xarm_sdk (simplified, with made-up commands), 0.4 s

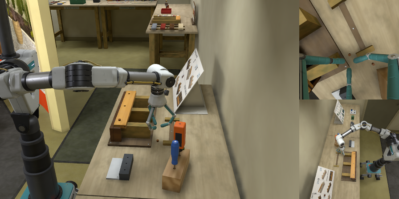R 675 -82 64, -1 0 -100, 49 -87 0, 27, tips 0 -19 167, 18 10 167, -16 9 167. Base. Camera 699 -1232 815, -5 89 -45, 100 4 -2
arm.set_servo_cartesian([675.0, -82.4, 64.0, -179.9, 0.3, 29.0])
arm.set_gripper_position(129)
arm.move_thumb(0.0, -19.4, 167.2)
arm.move_index(18.3, 9.9, 167.2)
arm.move_middle(-16.4, 9.4, 167.4)
base.move(0.0, 0.0, 0.0)

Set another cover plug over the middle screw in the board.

arm.set_servo_cartesian([678.2, -83.4, 5.1, -179.8, 0.3, 28.3])
arm.set_gripper_position(112)
arm.move_thumb(0.0, -18.1, 167.7)
arm.move_index(15.6, 9.4, 167.8)
arm.move_middle(-15.7, 9.3, 167.8)
